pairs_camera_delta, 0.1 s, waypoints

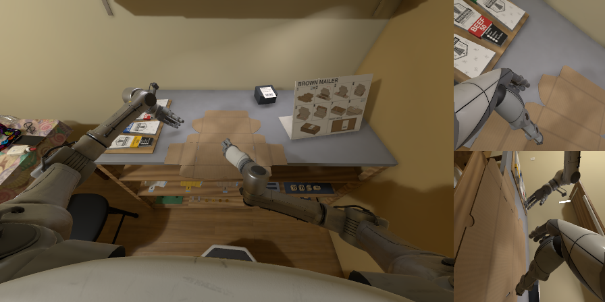R 44 7 735, 22 -19 96, -83 -55 8, 104, tips 9 -10 133, 25 112 135, 6 112 136, -11 113 131. L -243 -156 828, 83 40 40, 42 4 -91, 104, tips 9 10 133, 25 -112 135, 6 -112 136, -11 -113 131. Base. Head 5 53. Camera 1491, 0 -60 -80

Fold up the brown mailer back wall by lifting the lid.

R: position x=-32 y=+17 z=-8 rotation rx=+7.9 ry=-1.3 rz=-11.3 thumb thumb_x=+0 thumb_y=+0 thumb_z=+0 middle middle_x=+0 middle_y=-1 middle_z=+0 ring ring_x=+0 ring_y=+0 ring_z=+0 | L: position x=-3 y=-21 z=+7 rotation rx=-4.4 ry=+1.5 rz=-12.8 thumb thumb_x=+0 thumb_y=+0 thumb_z=+0 index index_x=+0 index_y=+0 index_z=+0 middle middle_x=+0 middle_y=+1 middle_z=+0 | base forward=-1 left=+1 turn_left=+0.1 | head pan=+0.1 tilt=+0.0
